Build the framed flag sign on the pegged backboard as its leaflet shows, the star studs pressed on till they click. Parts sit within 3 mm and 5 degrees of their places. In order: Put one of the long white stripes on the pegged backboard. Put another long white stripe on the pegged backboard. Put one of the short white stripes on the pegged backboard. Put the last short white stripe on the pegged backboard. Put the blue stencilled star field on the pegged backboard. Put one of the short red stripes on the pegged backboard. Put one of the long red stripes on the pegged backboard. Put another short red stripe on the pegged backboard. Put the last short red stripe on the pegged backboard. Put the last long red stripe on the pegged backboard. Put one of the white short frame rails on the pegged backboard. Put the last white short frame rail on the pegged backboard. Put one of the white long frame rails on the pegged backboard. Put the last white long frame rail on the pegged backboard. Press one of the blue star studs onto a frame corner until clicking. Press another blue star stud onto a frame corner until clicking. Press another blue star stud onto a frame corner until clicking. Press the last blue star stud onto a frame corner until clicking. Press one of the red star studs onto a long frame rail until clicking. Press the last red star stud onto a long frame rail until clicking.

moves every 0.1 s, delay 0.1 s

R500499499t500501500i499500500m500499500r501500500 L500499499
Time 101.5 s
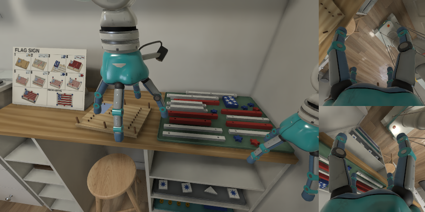C533 R571571299500600500400500510126t500427623i572500623m500572623r428500623e590541234 L483542311500600500599500490126t500573623i573500623m500427623r427500623e413478301 E506533

R496499499t500509500i491500500m500491500r509500500 L496494498
R488499498t500512500i488500500m500488500r512500500e499500502 L490486495
R477498497t500511500i489500500m500489500r511500500e497499504 L481476492
R468498495t500508499i490500499m500490499r510500499e493500505 L472466489
R462498495t500506500i489500500m500489500r511500500e490500507 L467460487
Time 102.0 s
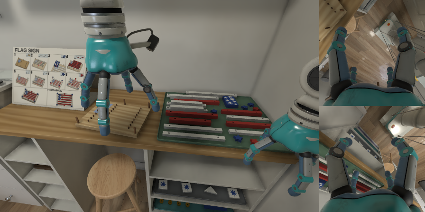C533 R564571299500600500400500510107t500440623i560500624m500560624r440500624e589541234 L477535309500600500599500490126t500573623i573500623m500427623r427500623e408474300 E506533

R460499494t500505500i489500500m500489500r511500500e487500508 L465458486
R465499495t500506500i488500500m500488500r512500500e487500507 L465457486
R471499496t500507500i489500500m500489500r511500500e488500506 L465457486
R480499497t500508500i489500500m500489500r511500500 L466458487
R487498498t500508500i488500500m500488500r512500500 L466458487
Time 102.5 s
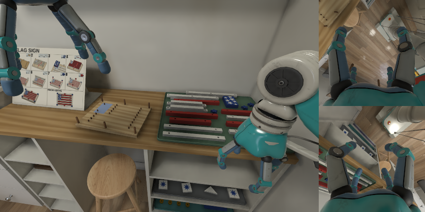C533 R546571296500600500400500510082t500449623i544500623m500544623r456500623e582541238 L458512302500600500599500490126t500573623i573500623m500427623r427500623e389460292 E506533

R493498499t500508500i488500500m500488500r512500500 L469462487
Rt500508500i488500500m500488500r512500500 L474468489
R500499499t500512500i487500500m500487500r513500500 L481476492
Rt500512500i487500500m500487500r513500500 L488484495
Rt500512500i487500500m500487500r513500500 L494491498
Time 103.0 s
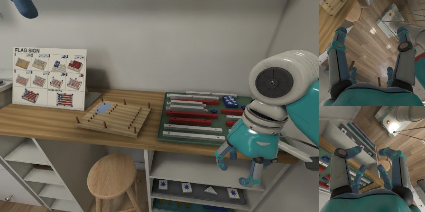C533 R543571296500600500400500510047t500465623i525500624m500525624r475500624e580542239 L444495297500600500599500490126t500573623i573500623m500427623r427500623e375449279 E506533

Rt500513499i487500499m500487499r513500499
Rt500513499i493500499m500493499r507500499
Rt500512500i494500499m500494499r506500499 L500499499
Rt500511500i496500500m500496500r504500500
Rt500503499i492500497m500492497r508500497
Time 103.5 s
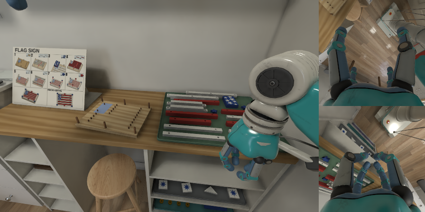C533 R543571296500600500400500510019t500482623i514500623m500514623r486500623e580542239 L443495296500600500599500490126t500573623i573500623m500427623r427500623e374449278 E506533

Rt500513492i476500486m500476486r524500486
R500498499t500503499i495500498m500495498r505500498e504499501 L500498499
Rt500512495i486500491m500485491r514500491
R500498499t500511495i485500489m500483488r515500489
Rt500496502i504500502m500503501r496500502
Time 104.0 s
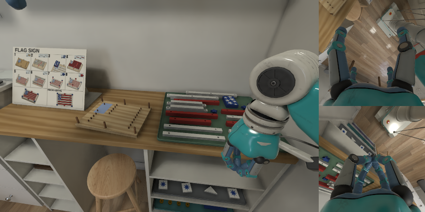C533 R543570296500600500400500510002t500491620i506500620m500507621r494500620e581541239 L443494296500600500599500490126t500573623i573500623m500427623r427500623e374449278 E506533

Rt500497502i501500501m500499500r499500501
Rt500496503i506500503m500505502r494500503 B500500501
Rt500502499i497500498m500495498r503500498 B500500506
Rt500510495i487500492m500485491r513500492 B500500516
Rt500500501i501500501m500501500r499500501 B500500529
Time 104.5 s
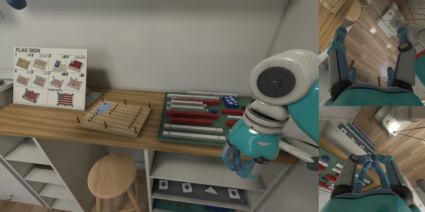C533 R543570296500600500400500510006t500489622i508500621m500509622r492500621e581541239 L443494296500600500599500490126t500573623i573500623m500427623r427500623e374449278 E506533

Rt500503499i496500498m500495497r504500498 L499498497 B500501540
R499498499t500500501i501500500m500500499r499500500 B500502549
Rt500499501i504500502m500502502r496500502 L499499499 B500504557
Rm500503502 B500505564
B500507570
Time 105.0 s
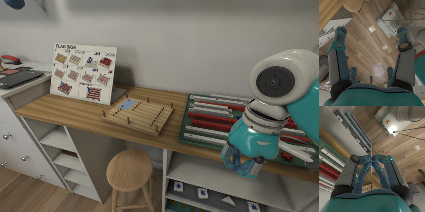C533 R543570296500600500400500510007t500490623i509500622m500510622r491500622e582541237 L443494296500600500599500490126t500573623i573500623m500427623r427500623e376449281 E506533

R499499500 B500509573
B500511576
L499499500 B501513578
B502516578
B502518573
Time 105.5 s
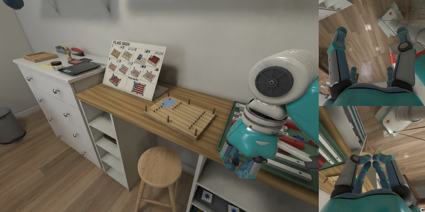C533 R543570296500600500400500510008t500489623i511500623m500511623r489500623e581541240 L443494296500600500599500490126t500573623i573500623m500427623r427500623e374449278 E506533

B503520568
B504522565
B504524552
B503526541
R501499499 B503527535
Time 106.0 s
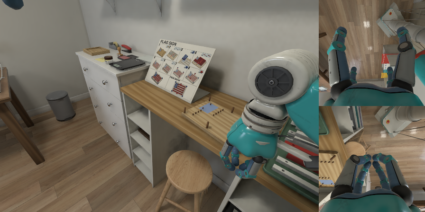C533 R543570296500600500400500510008t500489623i511500623m500511623r489500623e581541238 L443494296500600500599500490126t500573623i573500623m500427623r427500623e375449279 E506533

L501499499 B502529528
B501530516
B501531510
R501498498 L501498498 B506531509
B516532507
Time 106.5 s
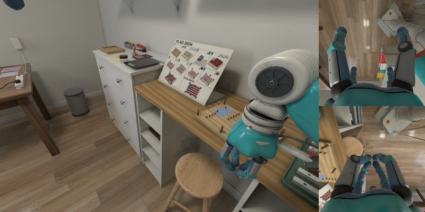C533 R543570296500600500400500510008t500489623i511500623m500511623r489500623e581541238 L443494296500600500599500490126t500573623i573500623m500427623r427500623e375449279 E506533

B529532498
B541531497
B550530499
R501500501 B557529502
B561528504
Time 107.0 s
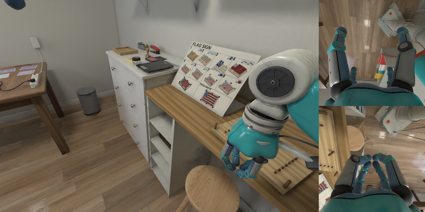C533 R543570296500600500400500510008t500489623i511500623m500511623r489500623e581541239 L443494296500600500599500490126t500573623i573500623m500427623r427500623e374449278 E506533

B562528504
B560528503
B554528500
B546528497
B535528491
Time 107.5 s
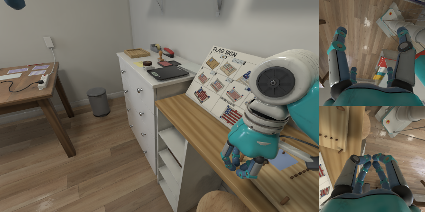C534 R543570296500600499400500510008t500489623i511500623m500511623r489500623e581541238 L443495296500600500599500490126t500573623i573500623m500427623r427500623e374449277 E506533

B522529485
B510529479
B504529470
L501498498 B503528464
B504527455
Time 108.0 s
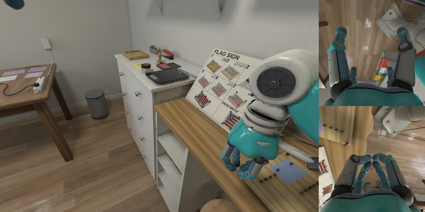C533 R543570296500600500400500510008t500489623i511500623m500511623r489500623e581541240 L443494296500600500599500490126t500573623i573500623m500427623r427500623e374449277 E506533

R501499501 B506526439
B508525426
R501499499 L501499500 B509524414
B510522408
L501499500 B510519406
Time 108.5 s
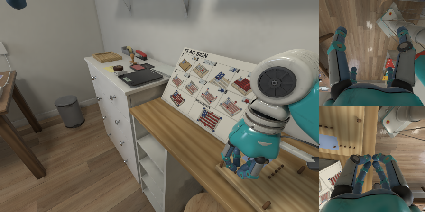C533 R543570296500600500400500510008t500489623i511500623m500511623r489500623e581541241 L443494296500600500599500490126t500573623i573500623m500427623r427500623e373449274 E506533

R501499500 B510517406
B510515414
B510512426
R499499500 B509510439
L500499499 B507508454
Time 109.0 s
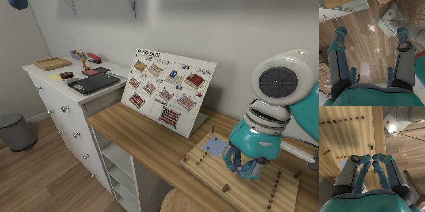C533 R544570296500600500400500510008t500489623i511500623m500511623r489500623e581541240 L443494297500600500599500490126t500573623i573500623m500427623r427500623e373449276 E506533

B505507471
hold
R499498499 L498498497
hold
hold
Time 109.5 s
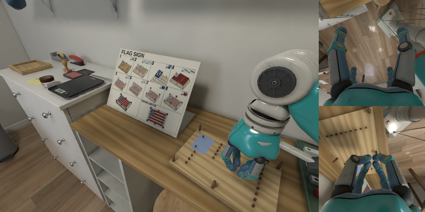C533 R543570296500600500400500510008t500489623i511500623m500511623r489500623e581541239 L443494296500600500599500490126t500573623i573500623m500427623r427500623e374449278 E506533

hold
B500500500
L500499499
Re505500503 L500500497e500506501
R500498499e509500507 L499503498e500510501
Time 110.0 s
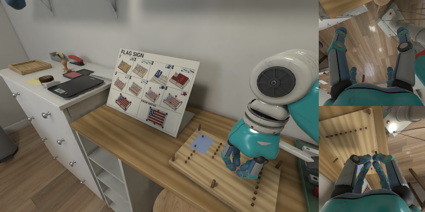C533 R543570296500600500400500510008t500489623i511500623m500511623r489500623e582541241 L443494296500600500599500490126t500573623i573500623m500427623r427500623e374450279 E506533

Re510500508 L499506501e499512501
R499498501e511500510 L500507500e500513501
Re512500511 L500508498e500515502
Re514501512 L500510498e500516502
Re514501513 L500512499e500517501
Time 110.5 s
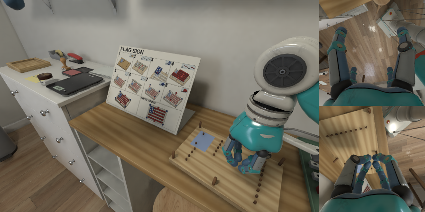C533 R543566296500600500400500510008t500489623i511500623m500511623r489500623e587537244 L443494296500600500599500490126t500573623i573500623m500427623r427500623e374451279 E506533

R500498500e514502514 L500514499e500520501
Re514502515 L500515499e500521502
Re513502515 L500516499e500522502
Re512502515 L500517499e500523501
Re512502515 L500518499e500524501
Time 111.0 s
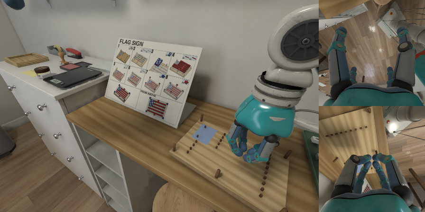C533 R543556296500600500400500510008t500489623i511500623m500511623r489500623e596528254 L443494296500600500599500490126t500573623i573500623m500427623r427500623e374454280 E506533

R500498500e511501515 L500519499e500525502
Re510500515 L500520499e500525502
Re510500514 L500520499e500524501
R501498499e509501513 L501521499e501525502
Re508501512 L501521499e501525502
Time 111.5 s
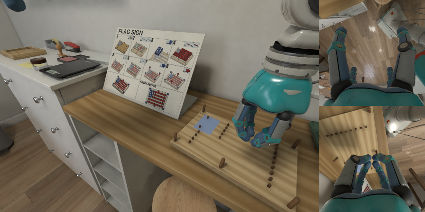C533 R543546296500600500400500509008t500489623i511500623m500511623r489500623e600518260 L443495296500600500599500490126t500573623i573500623m500427623r427500623e374455280 E506533

R500498499e507501512 L500522500e500525501
Re506502511 L499520500e500524501
R499498499500500501500e505503510 L500519499e500524501
Re504502510 L500519498e500524501
Re504502510 L500519499e500524501
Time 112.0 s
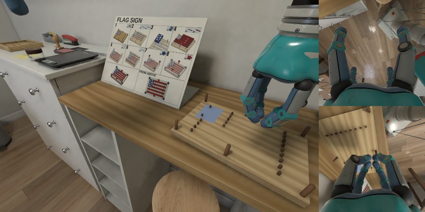C533 R543533296499600500400499510008t500489623i511500623m500511623r489500623e604507268 L443496296500600500599500490126t500573623i573500623m500427623r427500623e375459281 E506533

Re503503510 L500519499e500524501
Re502504509 L500518499e501524502
Re501503509 L500517499e501523502
Re501503508 L500516499e501522502
Re501504508 L500515499e501521502
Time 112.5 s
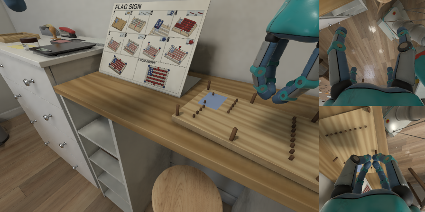C533 R543523296500600500400500509008t500489623i511500623m500511623r489500623e605497272 L443495296500600500599500490126t500573623i573500623m500427623r427500623e375459282 E506533

Re501503507 L500514499e500519501
Re501502505 L500512499e500517501
Re501501504 L500510499e500515501
L500509499e499513501
R499500499e500502502 L500507499e500511501
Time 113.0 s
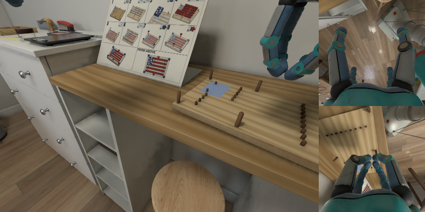C533 R543514296500600500400500509008t500489623i511500623m500511623r489500623e606490275 L443494296500600500599500489126t500573623i573500623m500427623r427500623e375460283 E506533

Re500501502 L500505499e500509501
R500500499 L500504499e500508501
Le501504501
hold
hold
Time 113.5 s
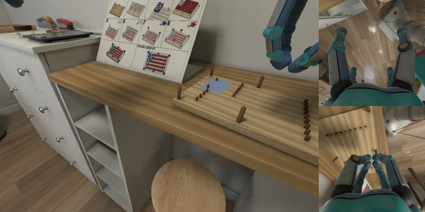C533 R543512296500600500400500509008t500489623i511500623m500511623r489500623e606488276 L443494296500600500599500490126t500573623i573500623m500427623r427500623e376462283 E506533

hold
hold
E492498
E469493
E436486
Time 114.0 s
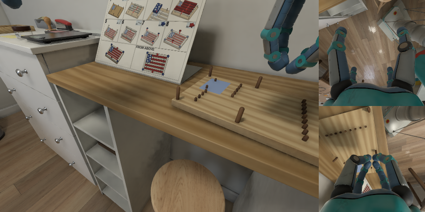C533 R542512297500600500400500508008t500489623i511500623m500511623r489500623e605489277 L442494295500600500600500491126t500573623i573500623m500427623r427500623e375462281 E505533

E404480
E384475
E379474
E393477
E422484
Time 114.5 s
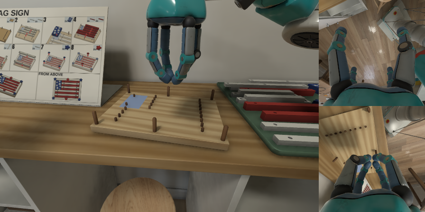C526 R495515308500600500413500451008t500489623i511500623m500511623r489500623e559492327 L413497251500600500588500548126t500573623i573500623m500427623r427500623e365465202 E471526

hold
hold
hold
hold
hold
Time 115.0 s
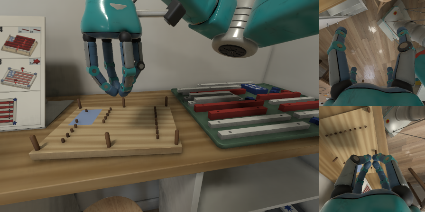C524 R483516306500600500421500438008t500489623i511500623m500511623r489500623e543492335 L410498237500600500579500561126t500573623i573500623m500427623r427500623e370466182 E462524

hold
hold
R508493503500502500500e510490505
R517487507501505500500e520479509
R528480512501508500500e533466511
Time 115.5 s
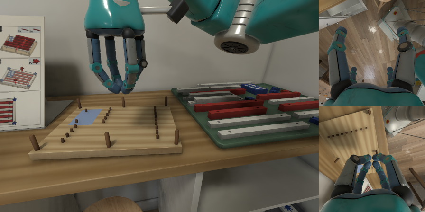C524 R486514308500600500419500441008t500489623i511500623m500511623r489500623e547488337 L410498237500600500579500561126t500573623i573500623m500427623r427500623e370466182 E462524

R536474515501512501500e546460510
R541471517501515501500e547468504
R543470518501517501500
R543470519502519501500
R543470518502520500500
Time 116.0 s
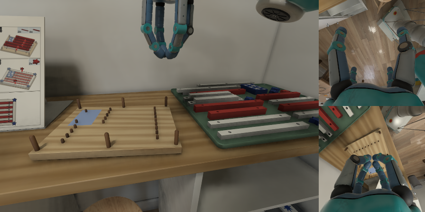C524 R508499318498600503406500467008t500489623i511500623m500511623r489500623e573472338 L410498237500600500579500561126t500573623i573500623m500427623r427500623e370466182 E462524

R543470518502521501500
R543470518502521501500
R543470518502522501500
R543470518502522502500
R543471518502522502500
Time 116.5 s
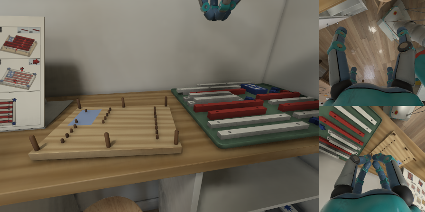C524 R531483328498600508400497507008t500489623i511500623m500511623r489500623e599458327 L410498237500600500579500561126t500573623i573500623m500427623r427500623e370466182 E462524

R543470518502521502500
R543470519502520502500
R543470519502519502500
R542470518502517502500
R540471517502515502500e514475461
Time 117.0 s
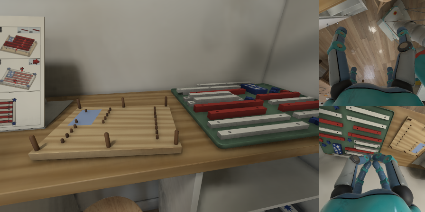C524 R552469337498599511409493540008t500489623i511500623m500511623r489500623e615444307 L410498237500600500579500561126t500573623i573500623m500427623r427500623e370466182 E462524

R536475515502512501500e509486473
R529480512501509501500
R520486508500506501500
R512492505500503500500
R506496502
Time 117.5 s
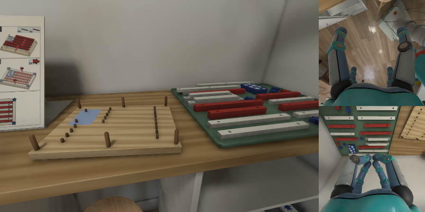C524 R568459344497599513417490556008t500489623i511500623m500511623r489500623e619435294 L410498237500600500579500561126t500573623i573500623m500427623r427500623e370466182 E462524

hold
hold
hold
R499508499t500491500i508500500m500508500r492500500
R498518497t500485500i515500500m500515500r485500500
R497529495
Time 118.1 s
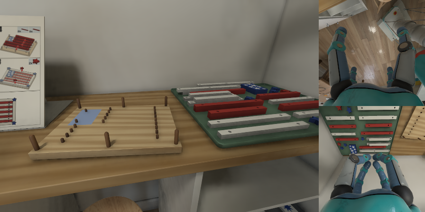C524 R568461344498599513418491556015t500485623i514500623m500514623r486500623e620435293 L410498237500600500579500561126t500573623i573500623m500427623r427500623e370466182 E462524

R496539494
R495546494
R495548494499500500500
R495549493
R495549493499500500500
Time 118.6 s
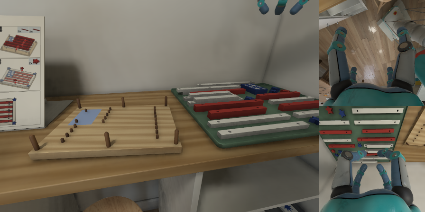C524 R566485341498599512418491556038t500474623i526500623m500526623r474500623e622433286 L410498237500600500579500561126t500573623i573500623m500427623r427500623e370466182 E462524

R495549493
R494549493499500499500
R494549493
R495549493499500500500
R495548493
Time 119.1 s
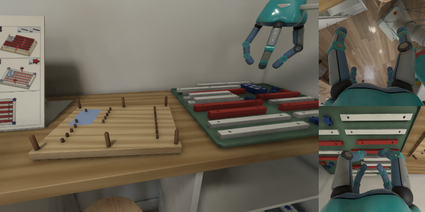C524 R562512337499599511418493556038t500474623i526500623m500526623r474500623e620435291 L410498237500600500579500561126t500573623i573500623m500427623r427500623e370466182 E462524

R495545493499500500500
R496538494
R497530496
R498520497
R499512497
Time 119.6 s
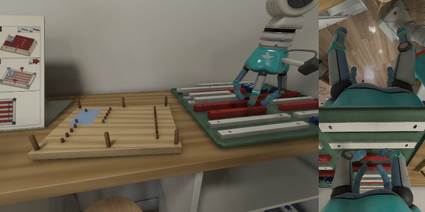C524 R560534334498600509418494556038t500474623i526500623m500526623r474500623e618443302 L410498237500600500579500561126t500573623i573500623m500427623r427500623e370466182 E462524

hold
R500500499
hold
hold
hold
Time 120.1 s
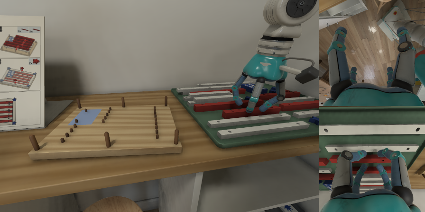C524 R560536333498600509418493556038t500474623i526500623m500526623r474500623e618445304 L410498237500600500579500561126t500573623i573500623m500427623r427500623e370466182 E462524

hold
R501503495
R502508490499500500500
R501513492
R501516496
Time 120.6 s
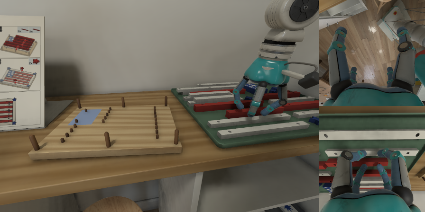C524 R560539331498600508418494556038t500474623i526500623m500526623r474500623e618445304 L410498237500600500579500561126t500573623i573500623m500427623r427500623e370466182 E462524

R501514499
R501508500
R500503500
hold
hold
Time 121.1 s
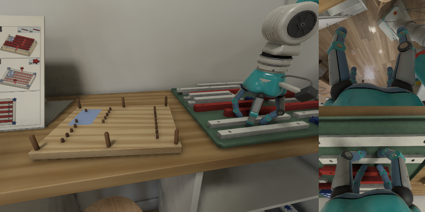C524 R560544330498600508418494557038t500474623i526500623m500526623r474500623e617449307 L410498237500600500579500561126t500573623i573500623m500427623r427500623e370466182 E462524

Rt500504500i496500500m500496500r504500500
Rt500505500i495500500m500495500r505500500
Rt500505500
Rt500505500i495500500m500495500r505500500
Rt500505500i495500500m500495500r505500500
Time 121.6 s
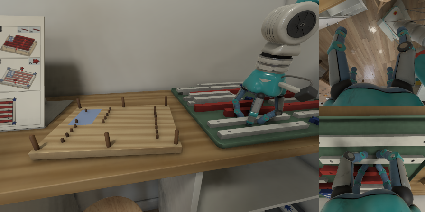C524 R560544330498600508418494556029t500479623i522500623m500522623r478500623e617449307 L410498237500600500579500561126t500573623i573500623m500427623r427500623e370466182 E462524

Rt500501500i497500500m500497500r503500500
Rt500512494i482500491m500482491r518500491
Rt500523485i469500478m500469478r532500478
Rt500524484i468500476m500468476r533500476
Rt500521487i471500480m500472481r529500481
